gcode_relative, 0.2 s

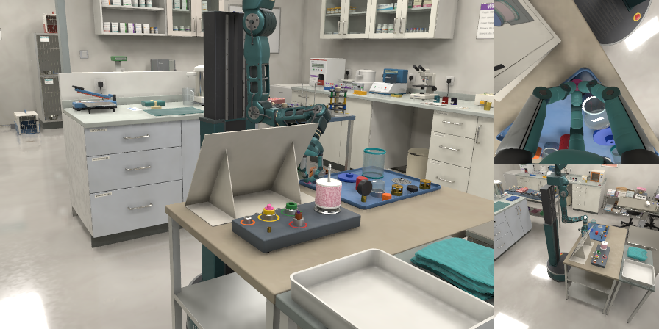R 353 21 32, 1 0 -100, -24 97 -1, 6, tips 0 -10 153, 10 6 153, -10 5 154. Base. Camera 1429 -1157 508, -75 61 -26, 63 78 1

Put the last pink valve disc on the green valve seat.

G91 G1 X4.0 Y3.8 Z-0.2 A0.0 B0.0 C0.0 S0.0
M100 (thumb) 0.0 1.8 -2.8
M100 (index) -4.7 -1.5 -3.7
M100 (middle) 3.4 -1.6 -3.6
